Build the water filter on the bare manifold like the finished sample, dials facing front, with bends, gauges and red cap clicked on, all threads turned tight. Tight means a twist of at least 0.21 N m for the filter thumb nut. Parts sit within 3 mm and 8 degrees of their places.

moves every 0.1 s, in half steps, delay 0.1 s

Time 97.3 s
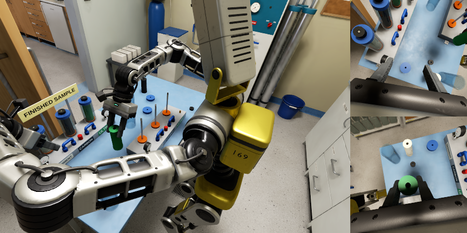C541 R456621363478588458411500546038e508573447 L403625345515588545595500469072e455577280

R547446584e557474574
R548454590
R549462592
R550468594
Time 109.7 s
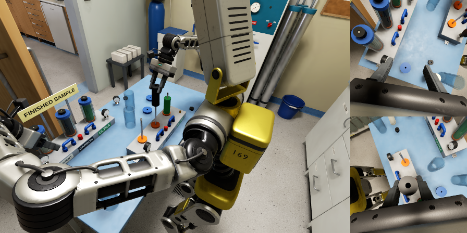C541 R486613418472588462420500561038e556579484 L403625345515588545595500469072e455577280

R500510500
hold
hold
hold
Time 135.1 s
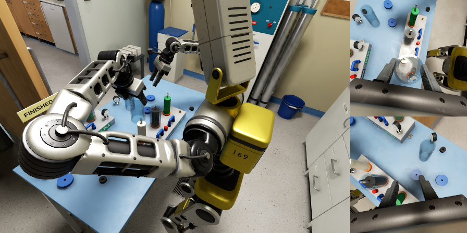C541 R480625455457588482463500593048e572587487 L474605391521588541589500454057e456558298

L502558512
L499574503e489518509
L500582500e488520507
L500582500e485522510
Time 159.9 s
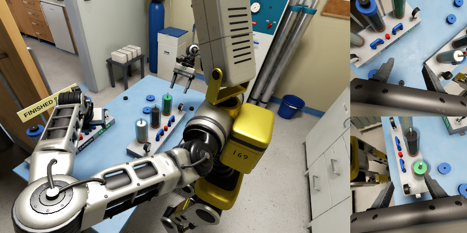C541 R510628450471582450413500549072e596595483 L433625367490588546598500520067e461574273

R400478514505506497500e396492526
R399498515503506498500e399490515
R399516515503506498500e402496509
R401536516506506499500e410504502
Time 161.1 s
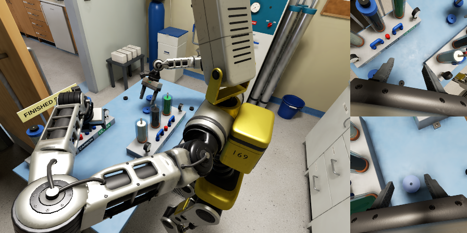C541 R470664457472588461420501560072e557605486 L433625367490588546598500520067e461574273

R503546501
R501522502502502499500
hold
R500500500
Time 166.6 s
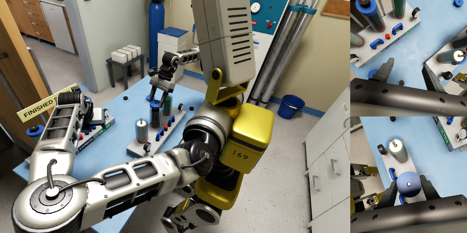C541 R486633418472588463421500561053e556592486 L433625367490588546598500520067e461574273

R500512500
R500512500
R500510500
R500510500e504500503
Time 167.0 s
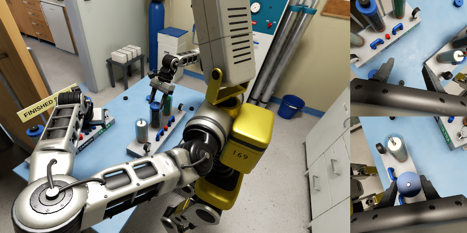C541 R486636418472588463421500561053e556593486 L433625367490588546598500520067e461574273

R500510500e504500503
R500508500e500502500
hold
hold
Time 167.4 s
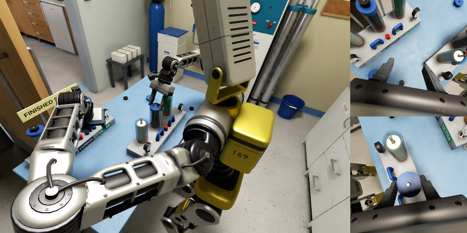C541 R486638418472588463421500561053e556593486 L433625367490588546598500520067e461573273

hold
R500502500500500500514
hold
hold
hold
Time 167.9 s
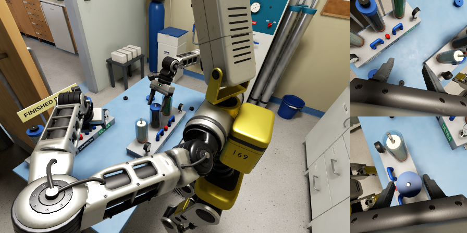C541 R486638418472588463421500561067e556593486 L433625367490588546598500520067e461573273

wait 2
R498484501
R498468505
R496460521
R491464542500500500505
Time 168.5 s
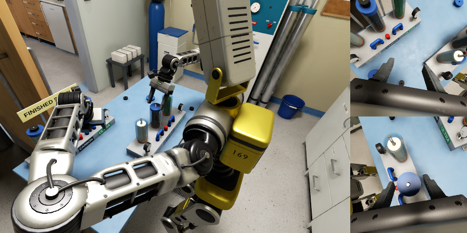C541 R486633419472588463421500561067e557591486 L433625367490588546598500520067e461573273

R484478571
R480494591
R478512601
R478522601e524506503
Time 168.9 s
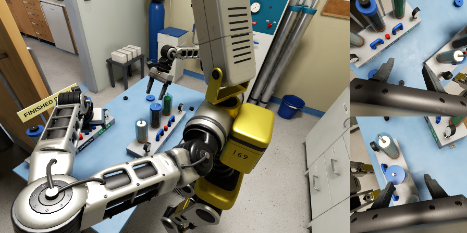C541 R483630436472588462421500561072e563593487 L433625367490588546598500520067e461573273

R479530598
R478534597
R480542596
R481548593
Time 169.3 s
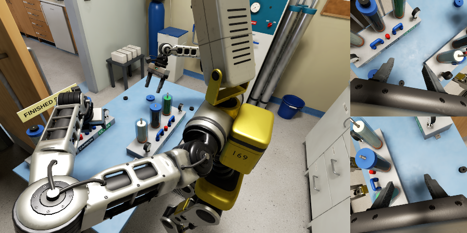C541 R478637458472588462421501561072e565595487 L433625367490588546598500520067e461574273

R481554589
R480558584
R483564580
R484572573
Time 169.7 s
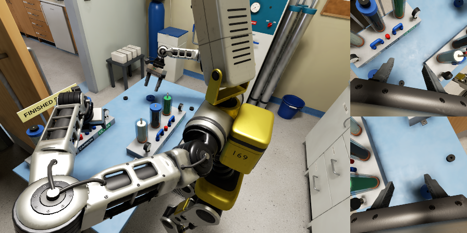C541 R474649477472588462420501561072e561600487 L433625367490588546598500520067e461574273

R486580561
R489582545
R494566526
R498546508
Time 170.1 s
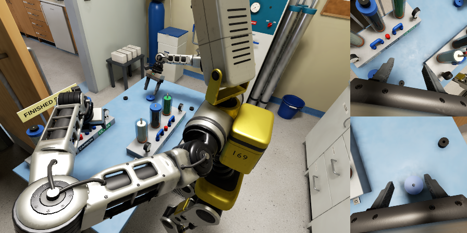C541 R472666489472588462420501561072e554607485 L433625367490588546598500520067e461574273

R498522501
hold
hold
hold
R501512502
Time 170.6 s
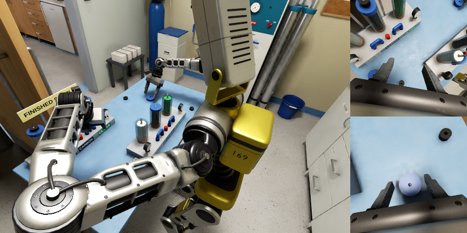C541 R472670490472588463421500561072e554608485 L433625367490588546598500520067e461574273

R502524503500500500495
R501528502
R500522500
hold
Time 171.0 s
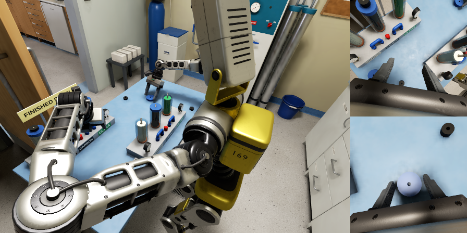C541 R472675490472588463421500561067e553610484 L433625367490588546598500520067e461574273

R500504500
hold
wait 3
R500500500500500500460
R500500500500500500460
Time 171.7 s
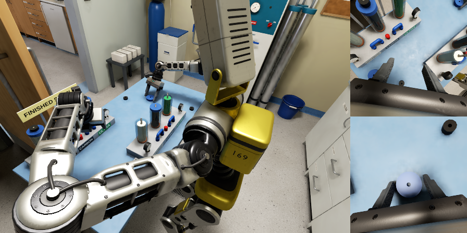C541 R472676490472588463421500561067e553610484 L433625367490588546598500520067e461574273

R500500500500500500460
R500500500500500500490
R500490500500500500490
R502476499500498500490
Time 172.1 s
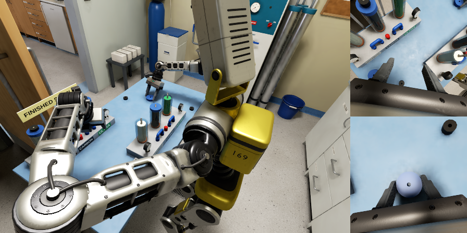C541 R472675490472588463421500561057e553610484 L433625367490588546598500520067e461574273

R505452493500496500500e513472507
R513428479500492500500
R522414465500488500500
R529414454500486500500
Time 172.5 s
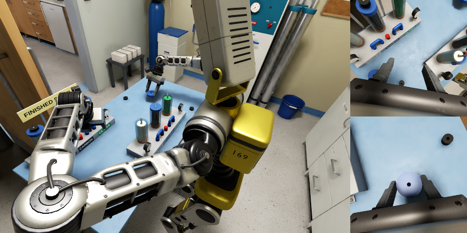C541 R475661486474588461417500556057e558603486 L433625367490588546598500520067e461574273

R534416447498486501500
R539420442497486499500
R541424438499486498500
R542428435500486500500
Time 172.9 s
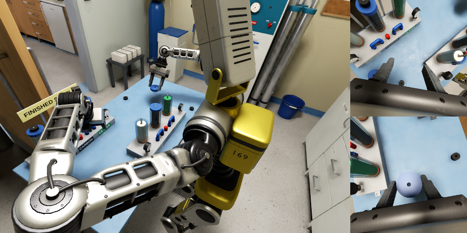C541 R483643473478588459412500547057e567598488 L433625367490588546598500520067e461574273

R543430433498486501500
R543432430497486499500
R544440427499486498500
R548448425499486498500e522482499
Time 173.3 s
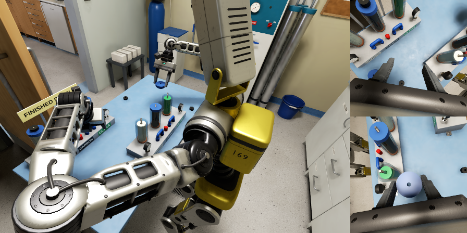C541 R492629458482588457407500538057e573594488 L433625367490588546598500520067e461574273

R543464430499488498500e518484499
R535488444500490500500
R523510462498494501500
R513526482497496499500
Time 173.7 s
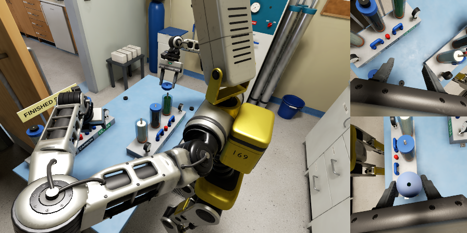C541 R500625445485588456405500531057e577592487 L433625367490588546598500520067e461574273

R503524494
R500512500
hold
hold
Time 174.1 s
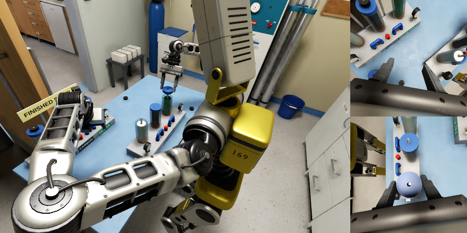C541 R501628444486588455405500530057e577593487 L433625367490588546598500520067e461574273

hold
R500502500
R500506500
R500510500
R500512500
R500512500
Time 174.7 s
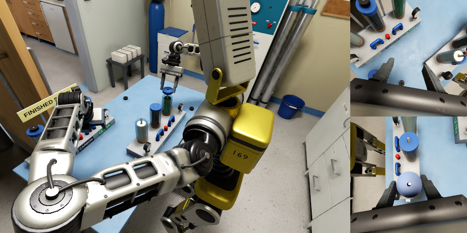C541 R501630444486588455405500530057e577594487 L433625367490588546598500520067e461574273

R500510500
R500510500
R500510500
R500510500
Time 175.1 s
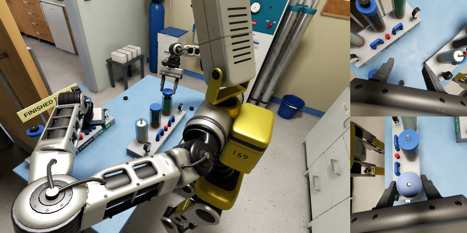C541 R501633444486588455405500530057e577594487 L433625367490588546598500520067e461574273

R500510500
R500510500
R500510500
R500510500
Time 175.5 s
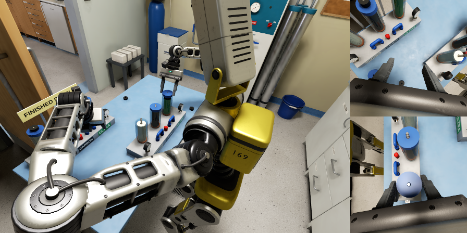C541 R501635444486588455405500530057e578595487 L433625367490588546598500520067e461574273

R500512500
R501512502
R501510502
R500508500
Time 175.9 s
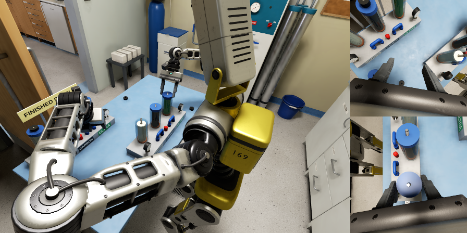C541 R501637445486588455405500530057e578596487 L433625367490588546598500520067e461574273

hold
hold
R500500500
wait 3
R500500500500500500511
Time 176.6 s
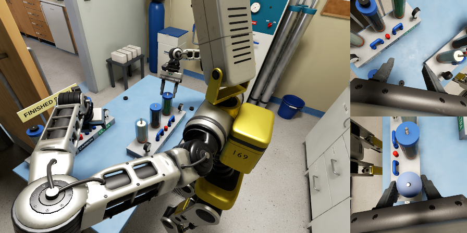C541 R501638445486588455405500530057e578596487 L433625367490588546598500520067e461574273

hold
hold
hold
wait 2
R500484500500502500500 L492510493499500498505
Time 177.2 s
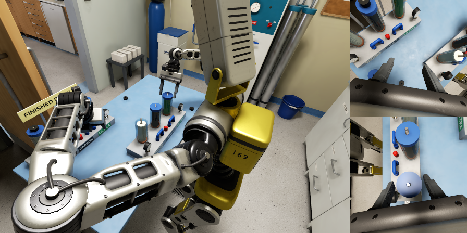C541 R501638445486588455405500530068e578596487 L433625367490588546598500520067e461574273

R496468500500510500500 L482524485
R487450505500532500500 L469544474500498500500
R475438512500554500500 L458558462
R454444521500564500500 L452566456e503544480
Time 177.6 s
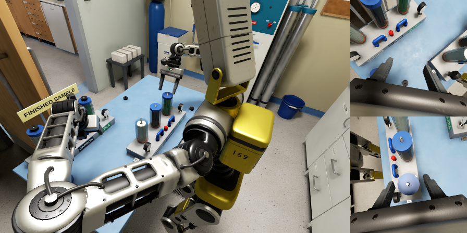C541 R498628446476588459414500551068e579593487 L427634362491588546598500521072e461578271

R438458528500566500500 L449570453
R430482534500568500500 L447572454
R433502535500564500500 L447572454
R451514527500550500500 L449572453498498501500
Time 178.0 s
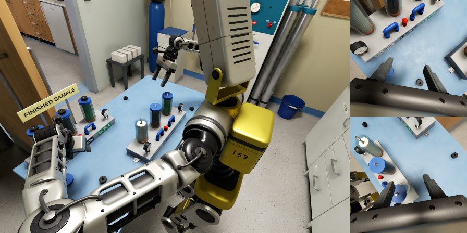C541 R484623453460588476449500586068e573591488 L415650352491588546598500521072e461586269

R472518516501532502500 L450572455
R488512507501516502500 L454570459
R498506501 L459564463
L472550474501498502500
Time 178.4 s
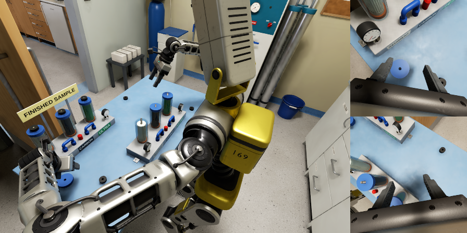C541 R480625455456588483463500593068e571591488 L405665343490589545598500521072e459591270

L487534489
L496516497
hold
L500500500
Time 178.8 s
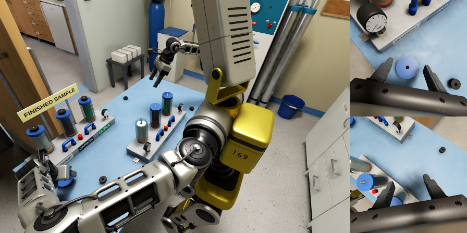C541 R480625455456588483463500593068e571591488 L403670341489588546598500522072e458593271

L500500500
L500502500
L500512500
L500522500500500500495
L500526500
L500524500e494502510
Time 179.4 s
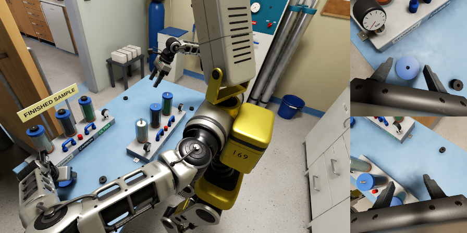C541 R480625455456588483463500593068e571592488 L403673341489588546598500522067e457595272

hold
L500504500
hold
hold
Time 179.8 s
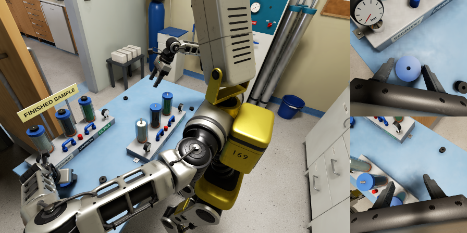C541 R480625455456588483463500593068e571592488 L403676341489588546598500522067e457594273

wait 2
L500498500500500500460
L500498500500500500460
L500500500500500500460
L500500500500500500490
